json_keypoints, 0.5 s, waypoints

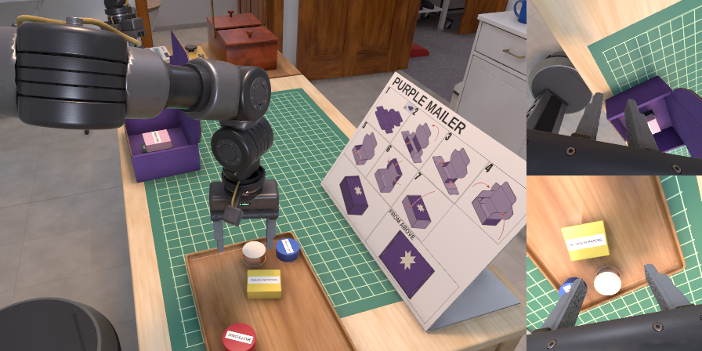R 516 -505 75, -1 0 -100, -90 44 1, 76. L 534 194 162, 0 -22 -98, 65 -74 17, 29. Base. Camera 259 -1010 624, 41 70 -58, 86 -50 0
{"right": {"points": [517.2, -505.8, 195.1, 559.3, -526.6, 74.7, 473.4, -484.3, 75.5]}, "left": {"points": [534.8, 220.3, 278.9, 550.3, 175.6, 166.0, 518.5, 211.8, 157.8]}, "base": [0.0, 0.0, 0.000]}

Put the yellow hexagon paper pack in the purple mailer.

{"right": {"points": [526.0, -558.8, 189.6, 568.5, -580.7, 69.5, 483.1, -537.3, 69.7]}, "left": {"points": [534.8, 220.3, 278.6, 550.3, 175.8, 165.6, 518.6, 212.1, 157.5]}}
